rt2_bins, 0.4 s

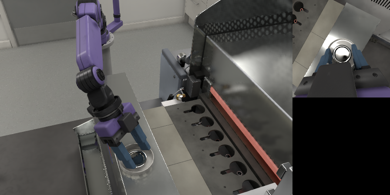R 507 -533 79, 54 -5 -84, -9 -100 0, 54. Camera 711 -882 614, -34 67 -66, 89 46 0

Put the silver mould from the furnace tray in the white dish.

0 120 128 171 128 128 128 0
